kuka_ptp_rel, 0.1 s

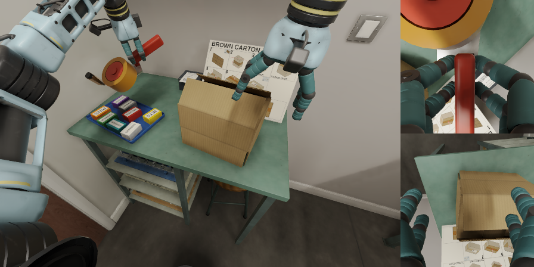R joints 129 19 -94 84 123 -95 -18, 436 -13 331, 9 10 -99, 8 99 11, 102, tips 18 -60 133, 19 58 133, -19 58 133, -19 -59 133. L joints 109 44 -81 52 78 -97 -133, 627 423 293, 33 11 -94, 70 64 32, 15, tips 18 13 130, 19 -18 131, -19 -17 131, -19 13 131. Torso joints 662. Base. Head 18 46. Camera 132 28 513, 66 22 -72, 31 -95 0

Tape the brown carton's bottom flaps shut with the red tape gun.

R: PTP_REL {A1 0.54, A2 -0.72, A3 -0.62, A4 -1.39, A5 -0.22, A6 2.91, A7 5.88}
R: GRIP(105.9)
R: SET_index({index_x 0.0, index_y 1.4, index_z -0.6})
R: SET_middle({middle_x 0.0, middle_y 1.2, middle_z -1.3})
R: SET_ring({ring_x 0.0, ring_y -1.4, ring_z -0.7})
L: PTP_REL {A1 0.67, A2 -0.37, A3 1.26, A4 0.24, A5 0.19, A6 0.94, A7 3.60}
L: GRIP(0.2)
L: SET_thumb({thumb_x 0.0, thumb_y 0.1, thumb_z 1.0})
L: SET_index({index_x 0.0, index_y 0.1, index_z -1.0})
L: SET_middle({middle_x 0.0, middle_y 0.0, middle_z -1.0})
